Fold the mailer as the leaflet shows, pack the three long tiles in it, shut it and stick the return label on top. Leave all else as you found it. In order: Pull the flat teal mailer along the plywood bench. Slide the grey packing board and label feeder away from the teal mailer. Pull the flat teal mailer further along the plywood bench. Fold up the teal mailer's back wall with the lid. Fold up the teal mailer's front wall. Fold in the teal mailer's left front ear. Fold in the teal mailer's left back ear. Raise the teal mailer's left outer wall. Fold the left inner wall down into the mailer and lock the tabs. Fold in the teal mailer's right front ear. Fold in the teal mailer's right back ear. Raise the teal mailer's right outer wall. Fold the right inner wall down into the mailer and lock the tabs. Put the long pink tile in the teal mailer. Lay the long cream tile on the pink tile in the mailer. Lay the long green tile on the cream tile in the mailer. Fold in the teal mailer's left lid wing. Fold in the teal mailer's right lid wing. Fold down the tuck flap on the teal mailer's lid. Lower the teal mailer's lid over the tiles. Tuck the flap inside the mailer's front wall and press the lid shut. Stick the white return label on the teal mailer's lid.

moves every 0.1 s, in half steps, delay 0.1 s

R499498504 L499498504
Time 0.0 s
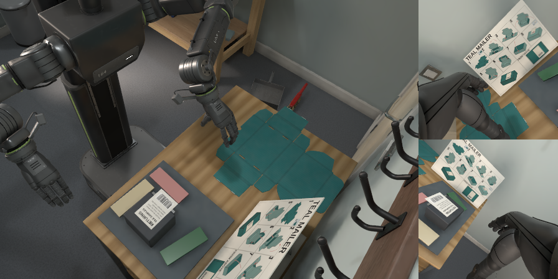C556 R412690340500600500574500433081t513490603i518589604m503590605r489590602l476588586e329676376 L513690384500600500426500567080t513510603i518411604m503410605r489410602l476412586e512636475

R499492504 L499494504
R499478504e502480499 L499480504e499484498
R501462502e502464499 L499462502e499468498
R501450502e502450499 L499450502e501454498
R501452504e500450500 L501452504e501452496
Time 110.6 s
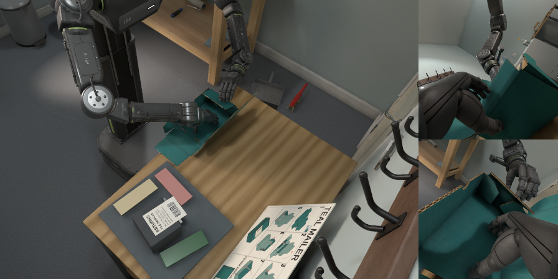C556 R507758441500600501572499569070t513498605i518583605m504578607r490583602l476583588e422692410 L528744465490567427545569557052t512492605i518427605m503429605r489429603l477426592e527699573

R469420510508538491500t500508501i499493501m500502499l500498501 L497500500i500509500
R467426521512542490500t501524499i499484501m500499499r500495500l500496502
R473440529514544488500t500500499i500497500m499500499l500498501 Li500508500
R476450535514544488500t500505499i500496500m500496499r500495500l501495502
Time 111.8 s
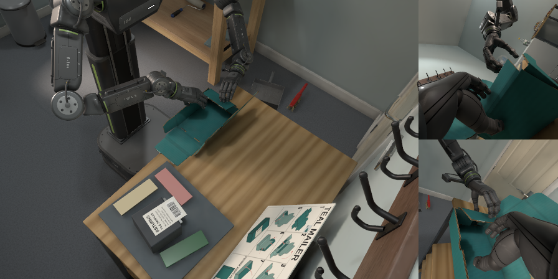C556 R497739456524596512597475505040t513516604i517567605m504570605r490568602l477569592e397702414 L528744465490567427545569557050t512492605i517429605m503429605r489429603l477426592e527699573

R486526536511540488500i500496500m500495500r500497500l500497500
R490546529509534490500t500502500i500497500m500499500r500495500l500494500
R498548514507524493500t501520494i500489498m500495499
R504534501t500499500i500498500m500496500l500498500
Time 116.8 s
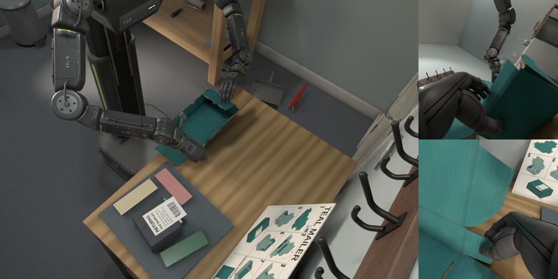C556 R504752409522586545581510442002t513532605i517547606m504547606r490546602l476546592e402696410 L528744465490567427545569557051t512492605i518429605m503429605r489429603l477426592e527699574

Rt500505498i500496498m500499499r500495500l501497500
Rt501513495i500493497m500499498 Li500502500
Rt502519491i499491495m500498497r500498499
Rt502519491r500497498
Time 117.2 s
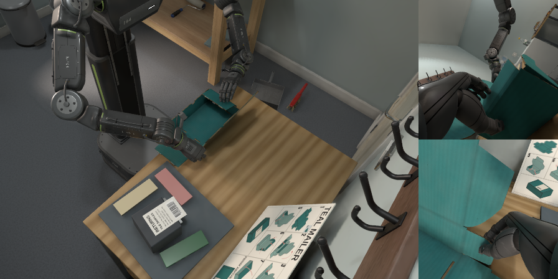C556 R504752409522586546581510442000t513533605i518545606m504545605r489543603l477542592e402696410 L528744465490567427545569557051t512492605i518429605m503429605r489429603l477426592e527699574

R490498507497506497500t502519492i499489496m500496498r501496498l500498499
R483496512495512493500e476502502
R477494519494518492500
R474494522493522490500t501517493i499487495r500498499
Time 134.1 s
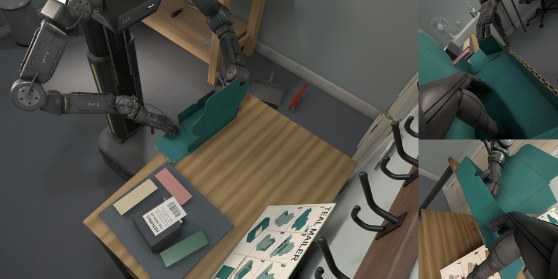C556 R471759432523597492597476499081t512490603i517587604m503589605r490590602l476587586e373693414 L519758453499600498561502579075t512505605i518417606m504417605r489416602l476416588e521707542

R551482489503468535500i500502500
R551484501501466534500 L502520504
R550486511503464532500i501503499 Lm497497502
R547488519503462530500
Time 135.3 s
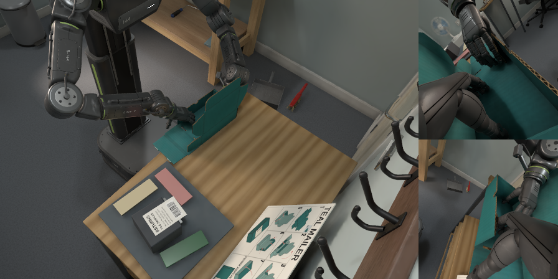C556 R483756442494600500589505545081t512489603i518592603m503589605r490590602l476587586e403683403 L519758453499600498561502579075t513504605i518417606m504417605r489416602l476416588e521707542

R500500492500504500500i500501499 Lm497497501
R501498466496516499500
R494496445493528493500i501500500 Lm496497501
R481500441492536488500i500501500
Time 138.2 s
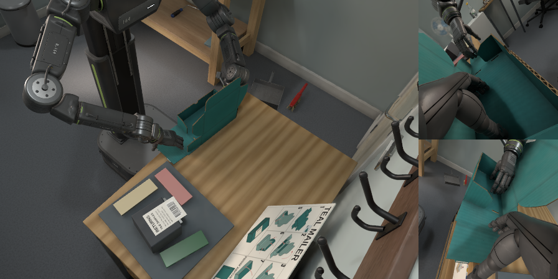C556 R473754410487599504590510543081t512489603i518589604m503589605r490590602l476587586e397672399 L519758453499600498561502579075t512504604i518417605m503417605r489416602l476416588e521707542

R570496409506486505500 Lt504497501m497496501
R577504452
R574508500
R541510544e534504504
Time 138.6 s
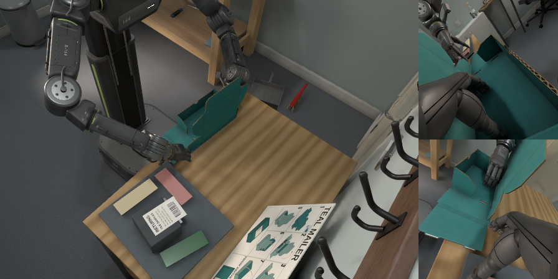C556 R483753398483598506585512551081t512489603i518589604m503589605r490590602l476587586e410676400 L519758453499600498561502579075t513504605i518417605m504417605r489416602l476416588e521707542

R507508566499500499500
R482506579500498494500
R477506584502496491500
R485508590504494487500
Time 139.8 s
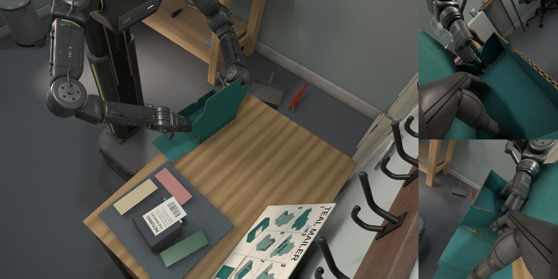C556 R488757433495600505585502552081t512489603i517590604m503589605r490590602l476587586e410677401 L519758453499600499561501579077t514505604i518417605m502414605r489416602l476416588e521707542

R550502499i501500500l500501499 Lt499490502i499505501m501504501
R534500496 Lt499484502i499508501m502506501
R518500495499502499500i499501500 Lt499482501i499508501m502507501
Rl500502499 Lt499480501i500508501
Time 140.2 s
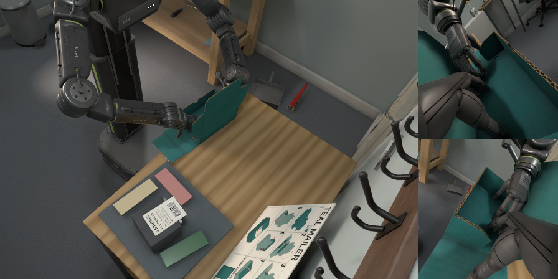C556 R495757433496600502586502550081t512489603i518588605m503590605r490590602l477587586e415678402 L519758453499600499560501580075t514504605i518419606m502414604r489416602l476416588e521707542

R500494500l499503498
R473470505501498501500l499502499 Lt500486501i500506501
R444440508504494504500 L500520506t499492501i500503501m500504501
R429410497507492504500l500499501 Lt499496500i500501500
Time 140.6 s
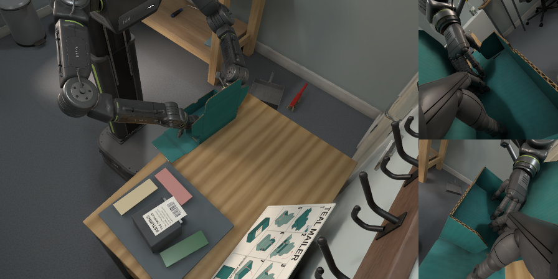C556 R493755434497600503586502550081t512489603i517589604m503590605r490590602l476589585e412676401 L519758453500600500560500580068t513499605i518421606m503416605r489416602l476416588e521707541

R430396482509492505500l499501499e420438478 Lt499498500m500502501
R451416479l500498501 Lt499500500i500499500
R473448486l500499501 Lt499500500
R488478495 Lt499501500i500498500
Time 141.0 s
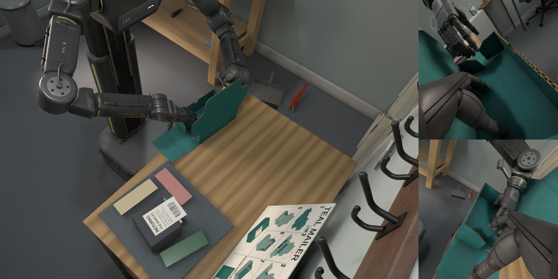C556 R483741432495600506585501553081t512489603i517589604m503590605r490590602l476588585e401668398 L519758453500600500560500580069t513500605i517421606m503416605r489416602l476416588e521707542

R496492499501498501500 Lt499502500
Li500497499
hold
R501500501
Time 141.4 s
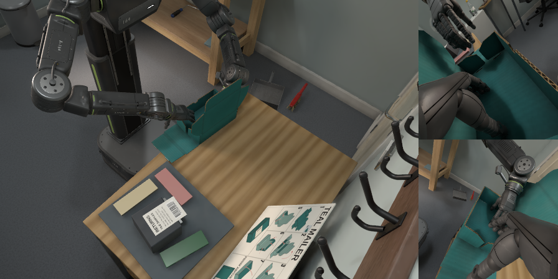C556 R482739431494600507584501554081t512489603i517589604m503590605r490590602l476588586e401667398 L519758453500600500560500580069t513500606i517420606m503416605r489416602l476416588e521707541

hold
Lt499502499
R503500503 Lm500500501
R504500504
hold
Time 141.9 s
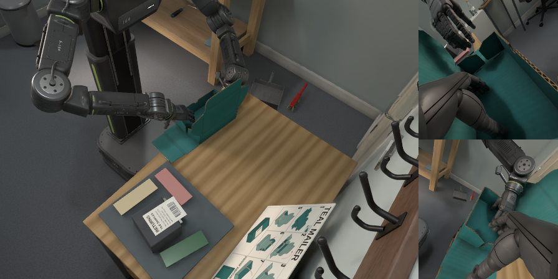C556 R482739431494600507584501554081t512489603i517589604m503590605r490590602l476588586e401667398 L519758452500600500560500580071t513501605i517418605m503417604r489416602l476416588e521707541

hold
hold
hold
Re497514503
Re488534508
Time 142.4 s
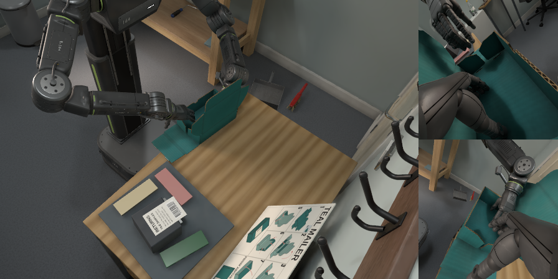C556 R483739431494600507584501554081t512489603i517589604m503590605r490590602l476588586e401668398 L519758452500600500560500580071t513501605i517418605m503417604r489416602l476416588e521707541

Re476554514
Re474566519
Re474574525
Re476578529
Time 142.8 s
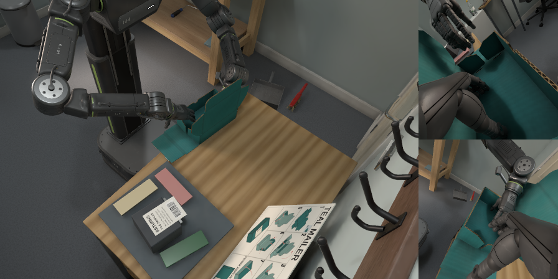C556 R483739432494600507584501554081t512489603i517589604m503590605r490590602l476588586e397676400 L519758452500600500560500580071t513501605i517418605m503417604r489416602l476416588e521707542

Re479580535
R501500499e482582540
Re485584546
Re491586551
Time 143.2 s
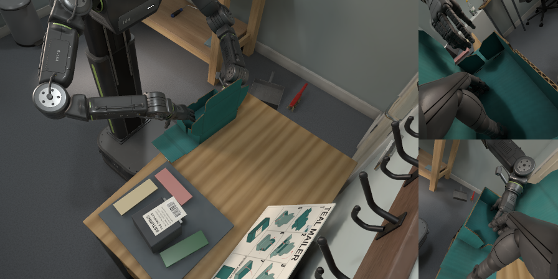C556 R483739432494600507584501554081t512489603i517589604m503590605r490590602l476588586e394689406 L519758452500600500560500580071t513501605i517418605m503417604r489416602l476416588e521707542

Re495588558
Re498570550
hold
hold
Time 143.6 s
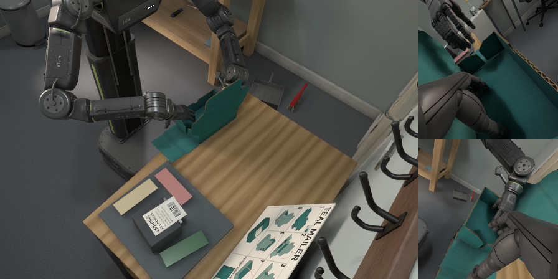C556 R483739432494600507584501554081t512489603i517589604m503590605r490590602l476588586e394700413 L519758452500600500560500580071t513501605i517418605m503417604r489416602l476416588e521707541

hold
hold
hold
R497496492498512493500
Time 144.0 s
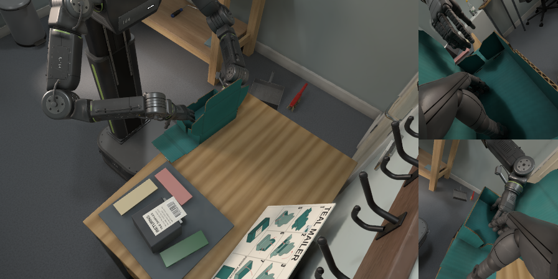C556 R483739431494600507584501554081t512489603i517589604m503590605r490590602l476588586e394701414 L519758452500600500560500580071t513501605i517418605m503417604r489416602l476416588e521707541

R492494482498526485500
R486494476498536479500
R482494475498540476500
R478500482498542476500
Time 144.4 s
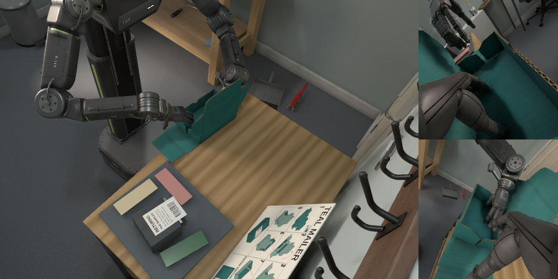C556 R481739428504600506591494540081t512489603i517589604m503590605r490590602l476588586e386700415 L519758452500600500560500580071t513501605i517418605m503417604r489416602l476416588e521707541

R472508495499542475500
R460524517500540473500
R446538538500538470500
R437548556502538469500
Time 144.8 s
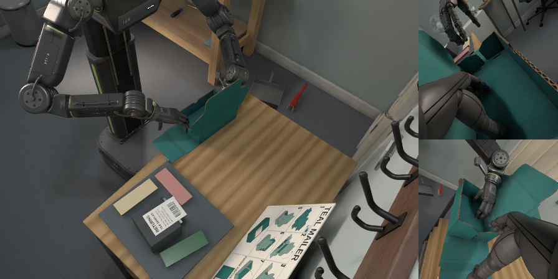C556 R476741429519598503596481519081t512489603i517589604m503590605r490590602l476588586e372700420 L519758452500600500560500580071t513501605i517418605m503417604r489416602l476416588e521707541

R429554568500536467500e389530621
R428556572500536467500e392536653
R425560572500536467500
R425564570502536469500
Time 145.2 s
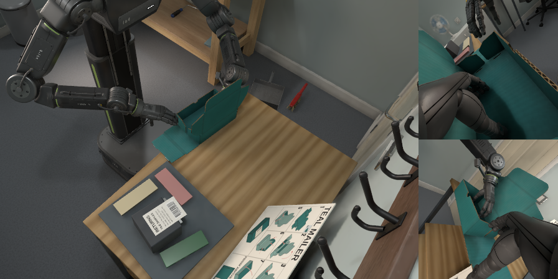C556 R466749439537593498593463501081t512489603i517589604m503590605r490590602l476588586e356705440 L519758452500600500560500580071t513501605i517418605m503417604r489416602l476416588e521707541

R428570567500536467500
R443586556499530466500
R462600544496524461500
R484612526493516458500
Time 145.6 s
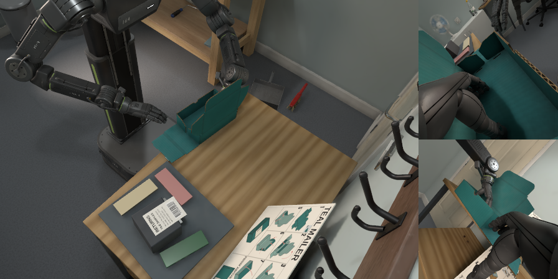C556 R457761448553584491583446486081t512489603i517589604m503590605r490590602l476588586e348707465 L519758453500600500560500580071t513501605i517418605m502416604r489416602l476416588e521707541

R502614510491510456500
R529596478493504461500
R550566448494500468500
R553516437496498480500
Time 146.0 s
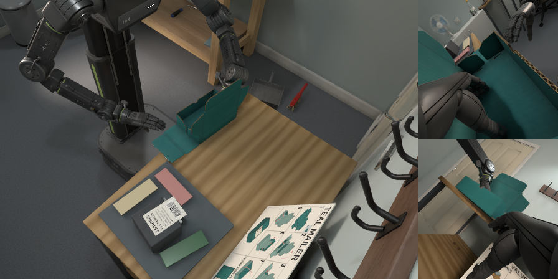C556 R460776446570570485568429485081t512489603i517589604m503590605r490590602l476588586e358715466 L519758453500600500560500580071t513501605i517418605m502416604r489416602l476416588e521707541

R541474440
R518444446499496499500
R499432448500492503500i500499500m500499500
R489428444500488506500
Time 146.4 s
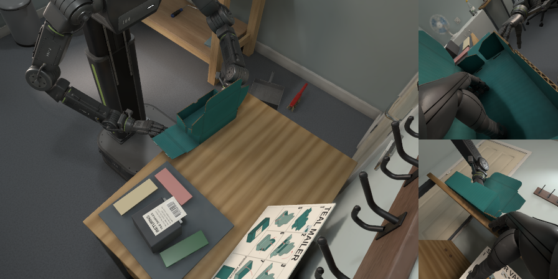C556 R464771437572567486566426487081t512489603i517589604m504587606r490590602l476588586e360715458 L519758453500600500560500580071t513501605i517418605m502416604r489416602l476416588e521707541

R489426447500482508500t500503501i500497501m499499499r500497500l500498501
R504426460496476510500t500505502i500496502m499500500
R523424478492472512500t500515503i500489502m500498500r500495500l500497502
R541430494489470509500t501532503i500481502m500492500
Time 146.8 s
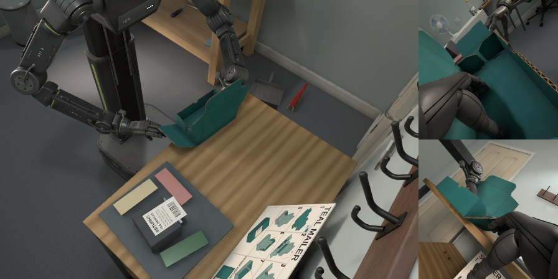C556 R464760430570571493571429496077t512495605i517583606m503586606r490586602l476586587e355707444 L519758453500600500560500580071t513501605i517418605m502417604r489416602l476416588e521707541

R550440505488468508500t501536501i500480501m500490500r500495500l500496502
R556450511487468502500t502540494i500479498m500488500
R556460513487470499500t503532489i500485497m500488499l500498501
R541474511490478499500t499482498i500505498m500491499r500486500l500491503
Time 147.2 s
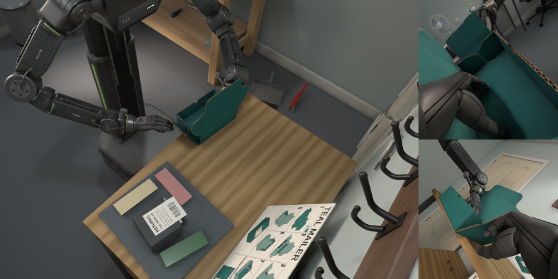C556 R471751431569572500571431512011t514540602i517557606m503571606r490582602l477582589e360702431 L519758452500600500560500580071t513501605i517418605m502417604r489416602l476416588e521707541

R526486507t498465502i500516499m500501499r500492500l500495502
Rt498459504i500522500m500512500r500501500l500501500
Rt499475500i500520499m500514500r500509500
Ri501517499l500504498
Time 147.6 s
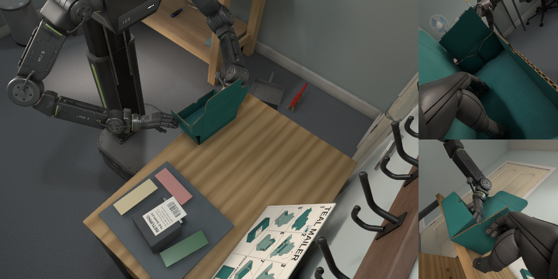C556 R474750432569572502571431518061t512502605i517575606m503577605r490578602l477580590e362701428 L519758452500600500560500580071t513501605i517418605m503417604r489416602l476416588e521707541

Ri501513498l500502499
R504498501t500501500i501504499m500499500r500498500l500499500
R516494504497494497500t501509501i500493501m500497500
R528486505495488493500t501521500i500486501m500494500r500495500l500497502
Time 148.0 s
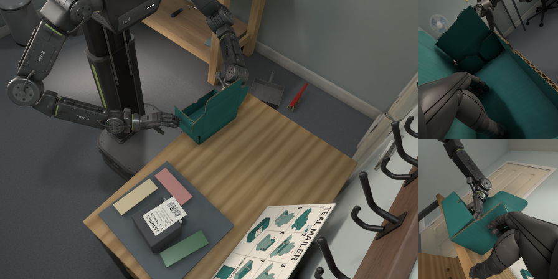C556 R475749432570572502570431518068t512500605i517582605m503579605r490580602l477580589e363700427 L519758452500600500560500580071t513501605i517418605m502417604r489416602l476416588e521707541

R535478503495482487500t502534496i500479501m500490500
R535472497495480485500t503539490i500477498m500487499r500495500l500496502
R534472496498480482500t499489500i501502499m500498500r500496500l500495502
R532474497502482480500t499482503i500505500m500496501r500491500l500493502
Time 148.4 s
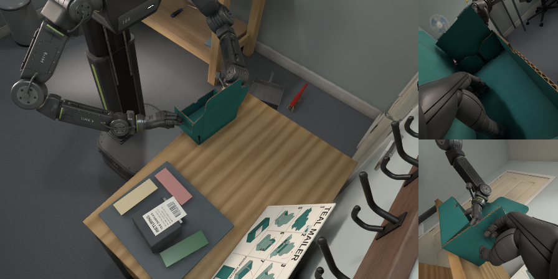C556 R480745432575566507563427526017t514534601i517560605m503567604r490574602l477576591e368700423 L519758452500600500560500580071t513501605i517418605m503417604r489416602l476416588e521707541

R531478502505484477500t498474504i500512501m500504501r500497500l500497500
R533480503508484477500t500494500i500503500m500497500r500494500l500496500
R541488508505480480500t500496500i500506500m500501500r500501500l500501499
R553494513501474484500i501506500l500500499
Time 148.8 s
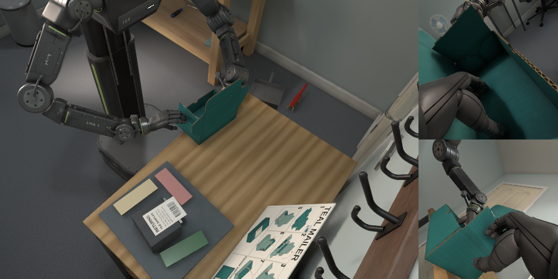C556 R485742432581557516551419529043t513511604i517566605m503568605r490568602l477571592e374701421 L519758452500600500560500580071t513501605i517418605m502417604r489416602l476416588e521707541

R557504518490476499500t500497500i501509500m500502500l500502500
R554508518478480512500l500501500
R543512512468492525500t500498500i501507500m500502500r500501500
R532514510463500531500t500499500i501503500m500501500
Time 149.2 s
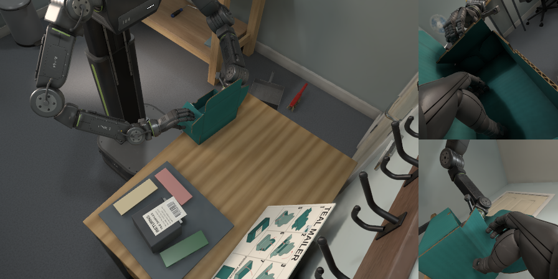C556 R493743435578560520549423541051t513509605i518575605m503570605r490571602l477573592e383701417 L519758452500600500560500580071t513501605i517418605m503417604r489416602l476416588e521707541

R524514509460504534500
R520514508459506533500i500499500m500498500r500499500l500499500
R519512506459506533500i499495500
R517512505457508531500t500501500i499494500m500497500r500497500l500497500
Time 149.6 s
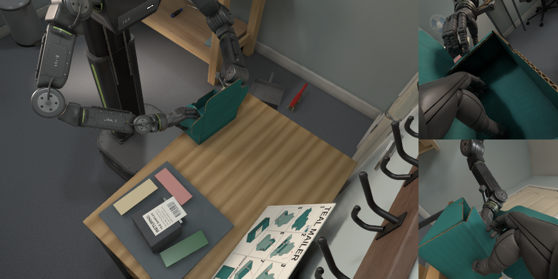C556 R495745436566575504562443554054t512506604i518576605m503570605r490570602l477572592e387694410 L519758452500600500560500580071t513501605i517418605m502417604r489416602l476416588e521707541

R517512502456508530500t500501500i500494500
R514514499456508530500t500501500i500494500m500497500r500496500l500497500
R513514498454506529500i500494500
R511516497454504529500i500494500m500496500r500496500l500496500
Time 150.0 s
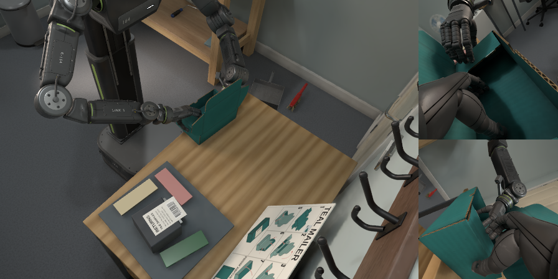C556 R497747435553583484571466562050t512505604i518570605m503567605r490567602l477569592e397684403 L519758452500600500560500580071t513501605i517418605m503417604r489416602l476416588e521707541

R508516494453504527500t501509500i500496500m500498499r500496500l500496500
R508518494452502526500
R505518494451502523500t500509500i500496500m500498500r500497500l500497500
R505518494453502522500i500494500r500497500l500497500
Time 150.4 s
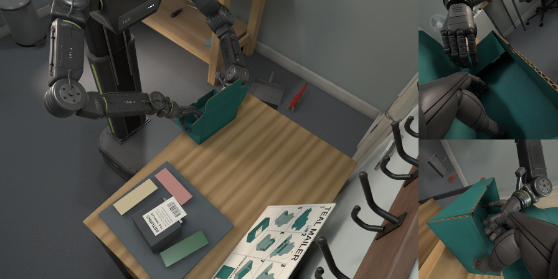C556 R498750434542582462575492566042t513511605i518568605m503564605r490563602l477564592e409676400 L519758452500600500560500580071t513501605i517418605m503417604r489416602l476416588e521707541

R505516494457500517500i500493500m500497500r500497500l500497500
R505514491458498513500t500505500i500493500m500497500r500497500l500497500
R502514491462498509500t500506499i500494499m500496499r500497500l500496500
R502512491466498507500t500507499i500494499m500496500r500496500l500496500
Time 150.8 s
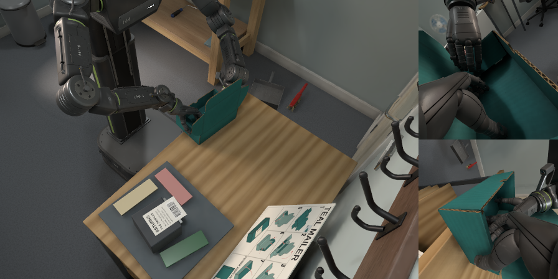C556 R498752432536575444574513566034t513516605i518563605m503560605r490559602l477561592e417675401 L519758453500600500560500580071t513501605i517418605m503417604r489416602l476416588e521707541

R502510491469498504500t500506499i500494499m500496500l500496500
R502508491470496503500t500506499i500494500r500497500
Rt500507499i500493500m500497500r500497500l500498500
Rt499508498i500493499m500497499l500498500
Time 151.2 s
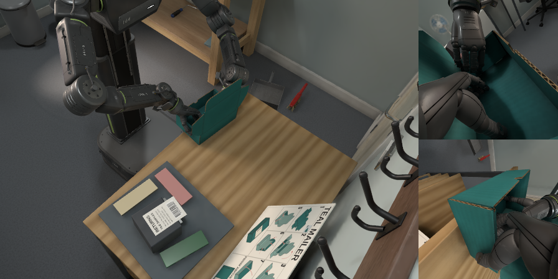C556 R498753430536566434573524564025t513520604i518559605m503556605r490555602l477557592e421676402 L519758453500600500560500580071t513501605i517418605m503417604r489416602l476416588e521707541

Rt499509498i500492498m500496499r500497500l500497500
R501500499497500500500t500511498i499492498m500496499
Rt500511498i499492498
Rt500512497i499491498m500498500r500499500l500498500
